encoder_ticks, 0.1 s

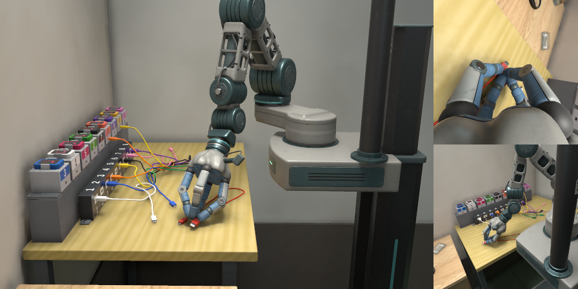R joints 53 -111 36 136 -5 -36 63, 368 259 31, 30 63 -71, 95 -19 23, 11, tips 0 -20 158, 7 0 156, 0 10 158, -9 0 157. Torso joints 594. Base. Camera 267 1257 479, 5 -96 -27, -100 -5 0
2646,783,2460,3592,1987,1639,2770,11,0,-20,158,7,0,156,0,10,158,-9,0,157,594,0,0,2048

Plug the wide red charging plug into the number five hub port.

2645,784,2436,3597,1989,1658,2772,0,0,-7,152,-7,0,148,0,-8,148,6,0,148,594,0,0,2048
